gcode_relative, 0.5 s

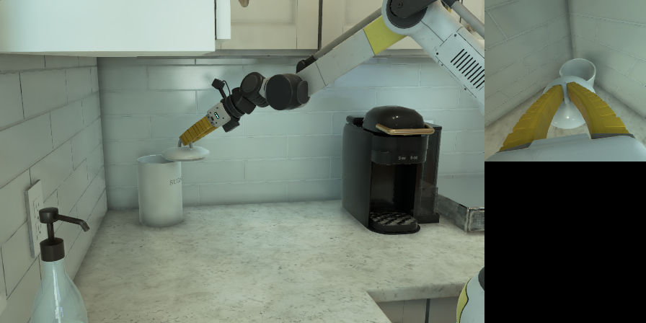R 912 -26 269, 81 20 -55, 24 -97 0, 7. Camera 5 896 487, 60 -77 -21, -79 -61 -1

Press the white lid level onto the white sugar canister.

G91 G1 X20.4 Y-2.2 Z0.5 A0.2 B-0.1 C-5.1 S1.9
